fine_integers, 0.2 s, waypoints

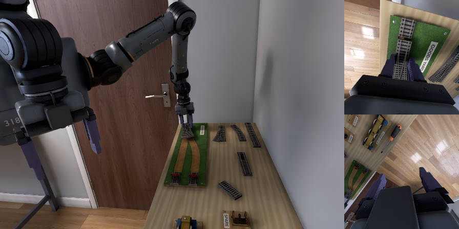R 392 -13 318, 0 0 -100, 0 -100 0, 94. L 57 627 44, 6 1 -100, 78 62 6, 37. Base. Camera 783 -71 522, -71 59 -37, 66 74 -10
39164,-1328,31803,31415,-4,2,9400,5670,62661,4439,13394,27831,632,3683,0,0,0

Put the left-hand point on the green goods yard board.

39158,-1327,31802,31415,-3,2,9400,5747,62725,4039,13427,27817,629,3414,-16,-47,5
